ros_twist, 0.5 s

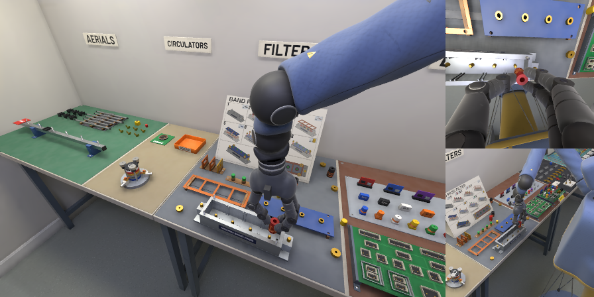R 500 3 108, -2 -16 -99, -11 -98 16, 11, tips 0 -17 177, 15 17 178, -15 17 178. Camera 140 25 577, 78 27 -57, 32 -95 0

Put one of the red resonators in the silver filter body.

twist: {linear: {x: 0.004, y: 0.009, z: -0.053}, angular: {x: -0.01, y: -0.02, z: -0.02}}
gripper: {position: 0.000}
thumb: {thumb_x: 0.000, thumb_y: 0.000, thumb_z: 0.000}
index: {index_x: 0.000, index_y: 0.000, index_z: 0.000}
middle: {middle_x: 0.000, middle_y: 0.000, middle_z: 0.000}
